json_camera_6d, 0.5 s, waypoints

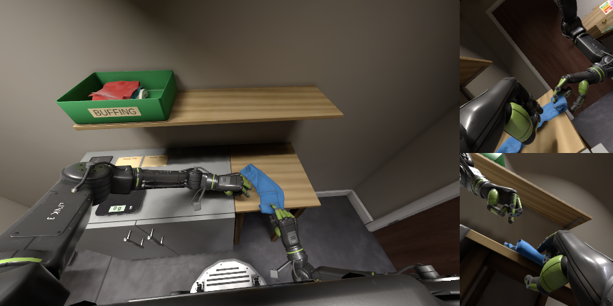R 176 248 644, -29 -36 88, -4 -92 -39, 28, tips 15 18 124, 15 78 125, 6 43 75, -10 40 66, -21 39 60. L 70 169 617, 66 52 54, -75 40 53, 0, tips 21 -44 80, 18 -47 124, 6 -43 74, -10 -40 66, -22 -38 60. Base. Camera 1441, 0 -67 -74
{"right": {"position": [0.176, 0.248, 0.644], "rotation": [-0.955, 0.147, -0.257, -0.036, -0.920, -0.391], "gripper": 0.028, "thumb": [0.015, 0.018, 0.124], "index": [0.015, 0.078, 0.125], "middle": [0.006, 0.043, 0.075], "ring": [-0.010, 0.040, 0.066], "little": [-0.021, 0.039, 0.060]}, "left": {"position": [0.070, 0.169, 0.617], "rotation": [-0.061, 0.750, -0.659, -0.747, 0.403, 0.528], "gripper": 0.000, "thumb": [0.021, -0.044, 0.080], "index": [0.018, -0.047, 0.124], "middle": [0.006, -0.043, 0.074], "ring": [-0.010, -0.040, 0.066], "little": [-0.022, -0.038, 0.060]}, "base": [0.000, 0.000, 0.000]}

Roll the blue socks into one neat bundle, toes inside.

{"right": {"position": [0.175, 0.245, 0.641], "rotation": [-0.955, 0.159, -0.251, -0.035, -0.899, -0.437], "gripper": 0.026, "thumb": [0.015, 0.017, 0.124], "index": [0.015, 0.069, 0.126], "middle": [0.006, 0.043, 0.074], "ring": [-0.010, 0.041, 0.066], "little": [-0.021, 0.039, 0.060]}, "left": {"position": [0.070, 0.169, 0.617], "rotation": [-0.049, 0.750, -0.660, -0.754, 0.405, 0.517], "gripper": 0.000, "thumb": [0.021, -0.045, 0.081], "index": [0.018, -0.048, 0.125], "middle": [0.006, -0.044, 0.074], "ring": [-0.010, -0.040, 0.066], "little": [-0.022, -0.038, 0.060]}, "base": [0.000, 0.001, 0.000]}
